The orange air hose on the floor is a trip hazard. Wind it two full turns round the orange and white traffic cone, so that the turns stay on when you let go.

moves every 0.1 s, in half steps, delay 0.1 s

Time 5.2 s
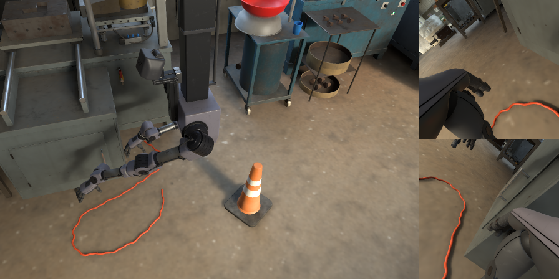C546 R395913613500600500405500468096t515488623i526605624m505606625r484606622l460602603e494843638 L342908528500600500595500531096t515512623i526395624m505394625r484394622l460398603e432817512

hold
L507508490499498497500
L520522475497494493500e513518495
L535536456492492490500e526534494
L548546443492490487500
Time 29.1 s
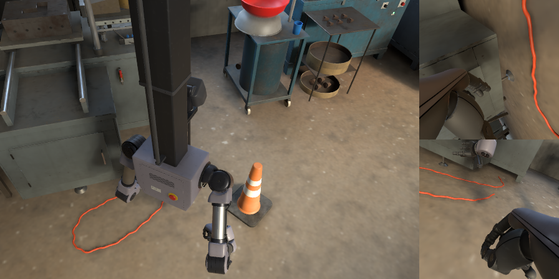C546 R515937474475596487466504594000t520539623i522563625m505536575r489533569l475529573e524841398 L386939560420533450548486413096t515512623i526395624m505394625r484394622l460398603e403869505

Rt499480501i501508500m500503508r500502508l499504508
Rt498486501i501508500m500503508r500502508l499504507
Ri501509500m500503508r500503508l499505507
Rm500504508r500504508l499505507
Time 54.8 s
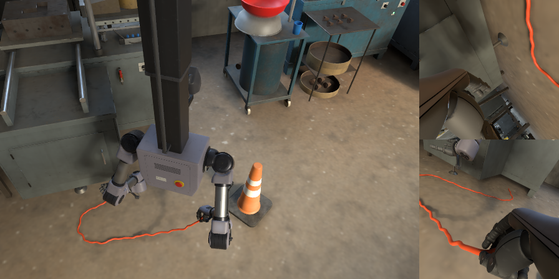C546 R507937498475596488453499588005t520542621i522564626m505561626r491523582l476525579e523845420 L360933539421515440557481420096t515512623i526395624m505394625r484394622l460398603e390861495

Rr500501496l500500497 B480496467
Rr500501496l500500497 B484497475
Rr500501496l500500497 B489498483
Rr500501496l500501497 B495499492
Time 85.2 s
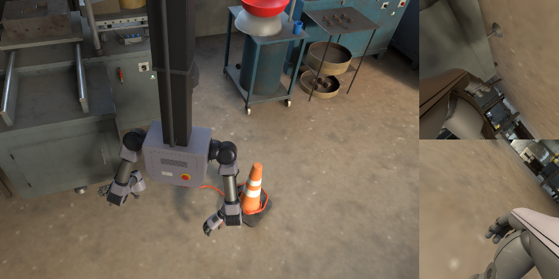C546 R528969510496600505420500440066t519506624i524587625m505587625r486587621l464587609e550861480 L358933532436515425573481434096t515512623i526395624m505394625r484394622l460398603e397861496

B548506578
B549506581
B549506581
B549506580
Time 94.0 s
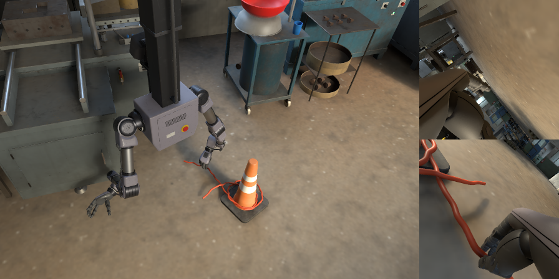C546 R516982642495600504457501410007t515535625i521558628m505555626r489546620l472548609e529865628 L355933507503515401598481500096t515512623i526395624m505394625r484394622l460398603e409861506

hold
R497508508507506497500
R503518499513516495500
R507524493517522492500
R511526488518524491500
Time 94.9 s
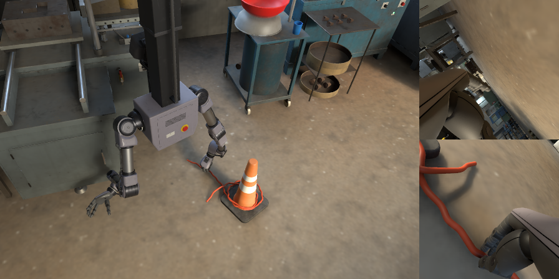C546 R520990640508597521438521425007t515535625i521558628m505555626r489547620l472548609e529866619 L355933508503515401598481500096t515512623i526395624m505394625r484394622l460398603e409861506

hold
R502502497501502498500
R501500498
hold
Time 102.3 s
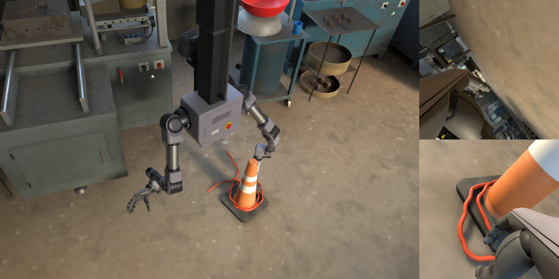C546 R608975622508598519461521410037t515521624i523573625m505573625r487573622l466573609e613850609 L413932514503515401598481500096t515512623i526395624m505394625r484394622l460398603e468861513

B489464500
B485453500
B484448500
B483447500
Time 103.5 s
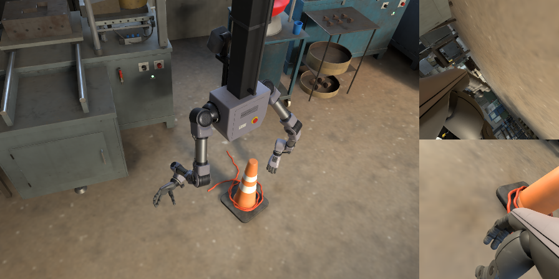C546 R644975634508598519461521410037t515521624i523573625m505573625r487573622l466573609e649850621 L449932526503515401598481500096t515512623i526395624m505394625r484394622l460398603e505861525

hold
hold
hold
hold
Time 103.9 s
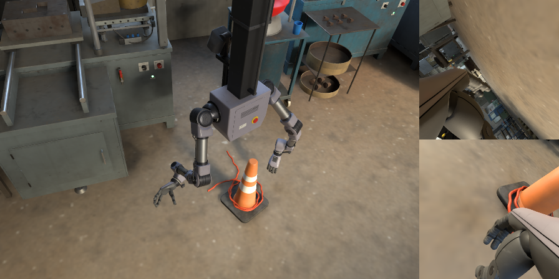C546 R646975635509598519461521410037t515521624i523573625m505573625r487573622l466573609e650850621 L451933527503515401598481500096t515512623i526395624m505394625r484394622l460398603e505861525

R480502491499502502500t500501500i500499500m500499500r500498500l500498500
R466504486495504504500t500504500i500496500m500496500r500496500l501496500
R444506476493508507500i500498500m500499500
R424510470492512509500t500500501l500499500
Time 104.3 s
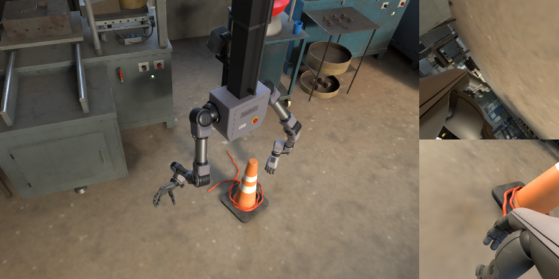C546 R639976631506598516457517411031t515524624i523570625m505570625r487569622l467570609e647851619 L451933527503515401598481500096t515512623i526395624m505394625r484394622l460398603e505861525

R409518463490514510500t500499500m500501500l500499500
R408526461490512510500t500507498i500496499m500497499
R417532465490512510500t500502500i500499500m500499500
R431534473492510509500t500501500m500501500
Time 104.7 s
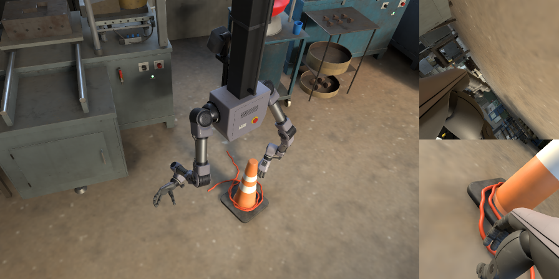C546 R619981623500600509448508415026t515528624i522568625m505570624r487569622l467569609e637858616 L451933527503515401598481500096t515512623i526395624m505394625r484394622l460398603e505861525

R452530482494506505500t500506499i500497500m500499500
R469526489496504502500t500499500i500499500m500499500
R487514494t500501500m500500501
R497504498t500495501m500499501
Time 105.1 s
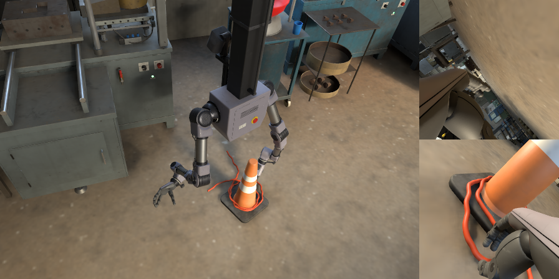C546 R611986620498600506445504417025t515528624i522567625m505570625r487569622l467569609e629863618 L451933527503515401598481500096t515512623i526395624m505394625r484394622l460398603e505861525

hold
hold
Rt500499500
hold
R500508500
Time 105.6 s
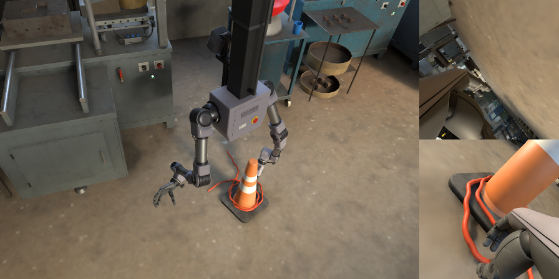C546 R612986620498600506445504417028t515525624i522568625m505569626r487569622l467569609e629863618 L451933527503515401598481500096t515512623i526395624m505394625r484394622l460398603e505861525

R503520499
R502526501499502502500
R502526501
R499520502500500500500
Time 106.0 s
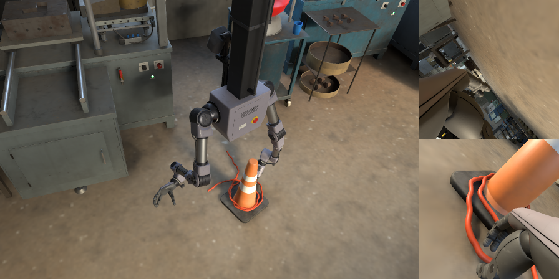C546 R612991620497600505444503417028t515525624i522568625m505569626r487569622l467569609e623866624 L451933527503515401598481500096t515512623i526395624m505394625r484394622l460398603e505861525

R498514499
R501508498
hold
Ri500502501
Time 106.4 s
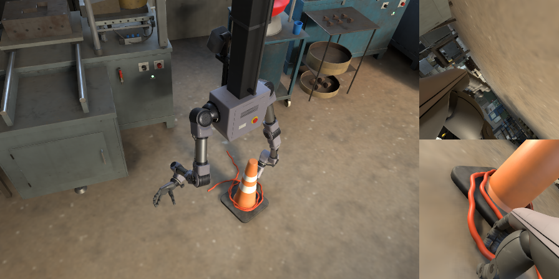C546 R612993620497600505444502417028t515525624i522567625m505568626r487569622l467569609e620867627 L451933527503515401598481500096t515512623i526395624m505394625r484394622l460398603e505861525

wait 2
Rt500503500i500499501m500496500r500496500l501497500
Rt500505500i500496500m500494500r501494500l501495500
Ri500496500m500494500r501494500
Rt500504500i500495500m500494500r501494499l501496500
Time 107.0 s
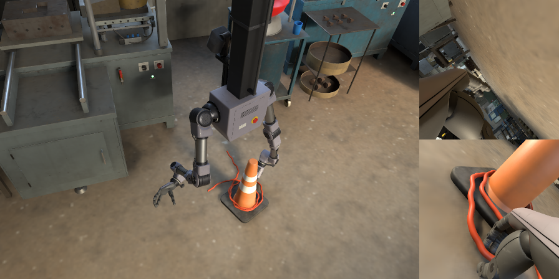C546 R611993619497600505444502417021t515529624i522565625m505564626r488565622l468565609e620868627 L451933527503515401598481500096t515512623i526395624m505394625r484394622l460398603e505861525

Rt500504500i500496500m500494500r501493499l501496500
Rt500504500i500496500m500494499l501496500
Rt500504500i500495500m500494500r501494500l501496500
Rt500505500i499494500m500494500r501494499l501496500
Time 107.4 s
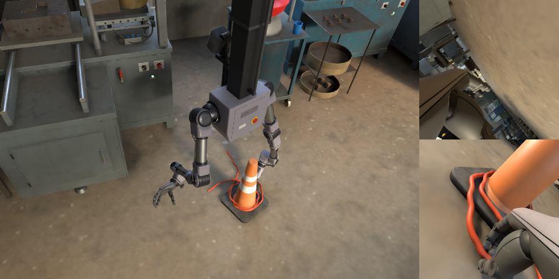C546 R611993619497600504444502417013t515532625i522562626m505558626r488560622l469560609e620867627 L450933527503515401598481500096t515512623i526395624m505394625r484394622l460398603e505861525

Rt500506499i499494499m500493499r501493499l501496500
Rt500503499i499492499m500492498r501492499l501496500
Rm500497498l501496500
Ri499492499r500497499l501496500
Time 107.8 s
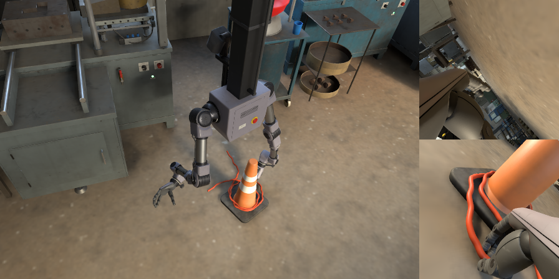C546 R611993618496600504444501417012t515530625i521559626m505554627r488556623l470555609e620867626 L450932526503515401598481500096t515512623i526395624m505394625r484394622l460398603e505861525

Ri499491499l501495500
Ri499491498l501495500
Ri499490498r500496498
Rt500512497i499490496m500495498
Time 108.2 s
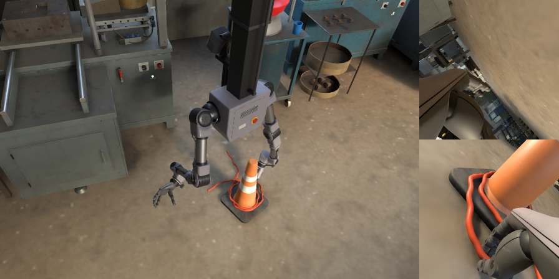C546 R611993618496600504444501417011t515530625i521557627m505555626r488556623l471550609e620867626 L450933526503515401598481500096t515512623i526395624m505394625r484394622l460398603e505861525

Rt501520494i499486495m500493497r500495498
Rt502525491i499483493m500492496
Rt502524492
hold
Rm500491496
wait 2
R514500519507498497500
R519492522508498496500
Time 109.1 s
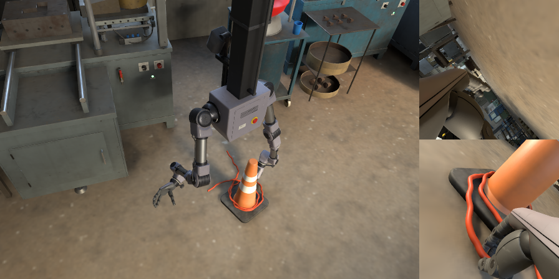C546 R611993618497600504444502417009t515532625i521557627m505556627r488557623l472548609e621867626 L450932526503515401598481500096t515512623i526395624m505394625r484394622l460398603e505861525

R513478513
R506464502
R500460490498500503500
R496462481494498505500
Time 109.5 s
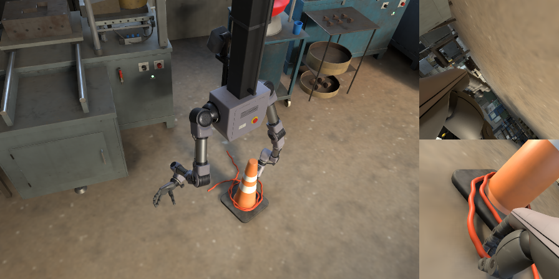C546 R612987620498600507445504417009t515532625i521556627m505556627r488557623l472548609e630862618 L451933527503515401598481500096t515512623i526395624m505394625r484394622l460398603e505861525

R491470474491498506500r500495498
R487480469490498508500
R484490467490498508500
R483500464488498507500
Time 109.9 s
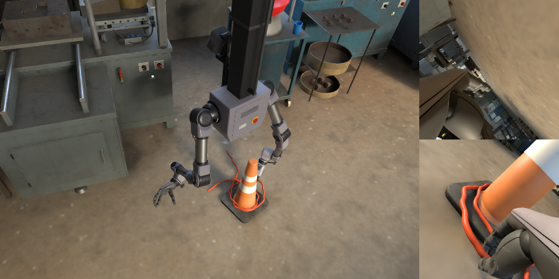C546 R610982614493600500446496416009t515533625i521556627m505556627r489551621l472548609e632860614 L451933527503515401598481500096t515512623i526395624m505394625r484394622l460398603e505861525

R485508468488498507500
R488512475491498506500
R488514482495498504500
R489512488496498502500
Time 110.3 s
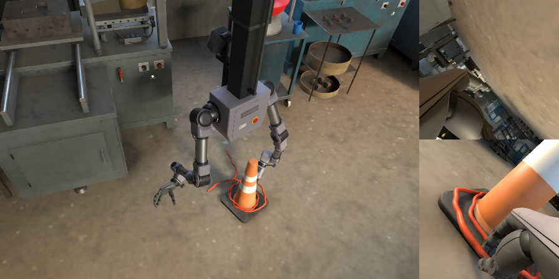C546 R608983607489599493448488416009t515533625i521556627m505556627r489551621l472548609e627863616 L451933527503515401598481500096t515512623i526395624m505394625r484394622l460398603e505861525

R492508494
hold
hold
hold
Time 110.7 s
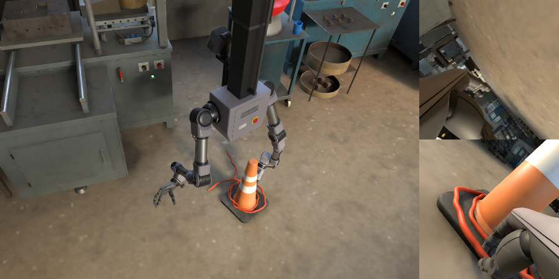C546 R608985606489599491448487416009t515533625i521556627m505556627r489551621l472548609e626864617 L451933527503515401598481500096t515512623i526395624m505394625r484394622l460398603e505861525

R493506503
R493512500
R493512500
R492508502
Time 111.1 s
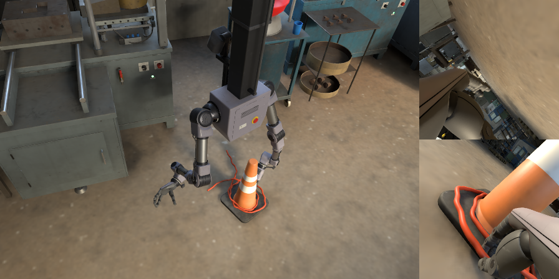C546 R608986606489599491448487415009t515533625i521556627m505556627r489551621l472548609e624865619 L451933527503515401598481500096t515512623i526395624m505394625r484394622l460398603e505861525

R492506502
hold
hold
R498500499
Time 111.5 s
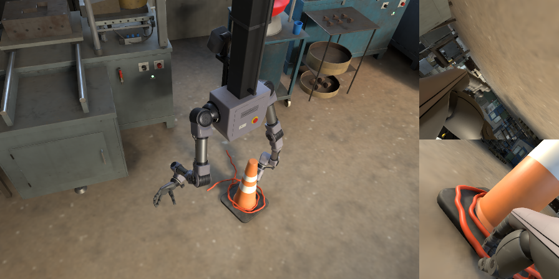C546 R607987606488599492448487415009t515533625i521556627m505556627r489551621l472548609e623866620 L451933527503515401598481500096t515512623i526395624m505394625r484394622l460398603e505861525

hold
Ri499484494
Rt501516495i499490496m500496497r500503500l499505501
Rt500504498i500504499m500505498r499508500l497516502
Rt500495499i501511499m500511499r499513501l497516500
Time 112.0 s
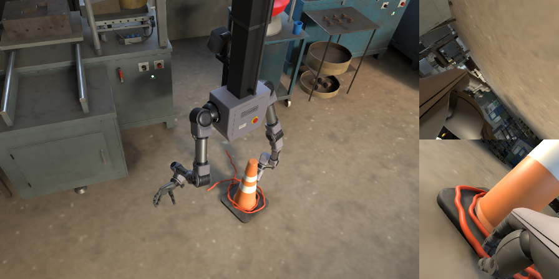C546 R607987606488599492448487415009t515533625i521557627m505557627r489553621l471552610e623866620 L451933527503515401598481500096t515512623i526395624m505394625r484394622l460398603e505861525

Rt500492500i501512499m500510499r499511501l497513499
Rt499491501i501507499r499509500l499506499
Rt500494500i500502499m500502500l499503500
Rt500499500r500503500
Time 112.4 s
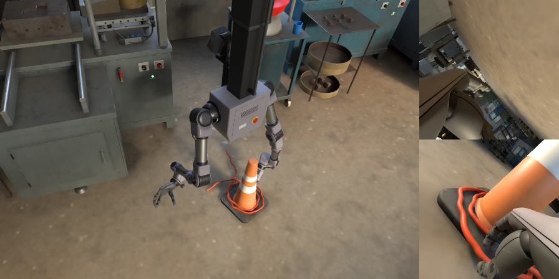C546 R607987606488599491448487415028t515526624i522569626m505568625r488566621l468567610e623866620 L451933527503515401598481500096t515512623i526395624m505394625r484394622l460398603e505861525

Rt500501500i500499500
Rr500501501
hold
R500498500r500501501
R502494501
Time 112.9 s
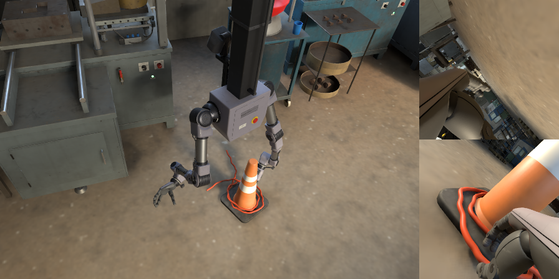C546 R607987606488599491448487415027t515526624i522568625m505567625r487568622l468568610e623866620 L451933527503515401598481500096t515512623i526395624m505394625r484394622l460398603e505861525

R503484502r500501500
R505472503
R509458508
R512446515
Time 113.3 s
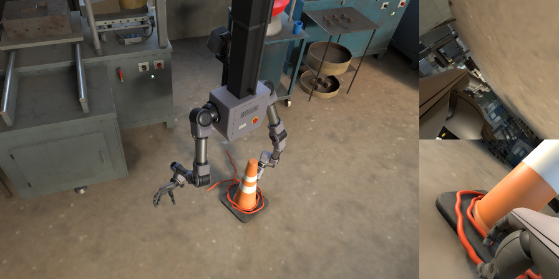C546 R608981607489599492449487415027t515526624i522568625m505567625r487569622l468568610e630861614 L451933527503515401598481500096t515512623i526395624m505394625r484394622l460398603e505861525

R518436524r500499500
R522434532
R522444535
R521454533
